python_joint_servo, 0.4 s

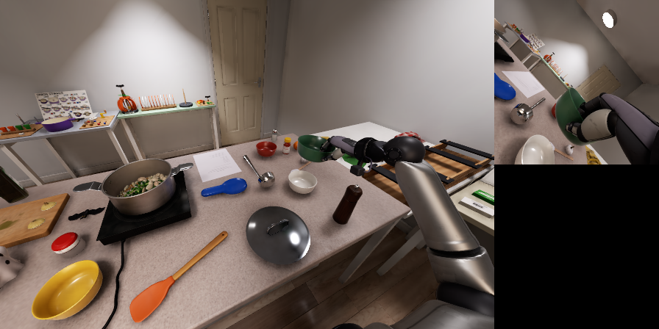R joints 147 107 72 105 -91 -64 -2, 442 -452 1173, 48 6 -87, 88 1 48, 0, tips 12 35 104, 17 45 105, 4 43 104, -10 42 102. Torso joints 777. Base. Head -24 35. Camera 130 -39 1467, 74 -33 -58, -41 -91 0
arm.servo_j([2.562, 1.873, 1.258, 1.826, -1.593, -1.112, -0.033])
arm.gripper.move(0.000)
arm.move_thumb(0.012, 0.035, 0.104)
arm.move_index(0.017, 0.045, 0.105)
arm.move_middle(0.004, 0.043, 0.104)
arm.move_ring(-0.010, 0.042, 0.102)
torso.move(0.777)
base.move(0.000, 0.000, 0.000)
head.move(-0.424, 0.618)

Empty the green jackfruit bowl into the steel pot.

arm.servo_j([2.582, 1.907, 1.323, 1.520, -1.536, -1.160, -0.385])
arm.move_thumb(0.011, 0.070, 0.081)
arm.move_index(0.015, 0.020, 0.090)
arm.move_middle(0.003, 0.039, 0.103)
arm.move_ring(-0.009, 0.033, 0.097)
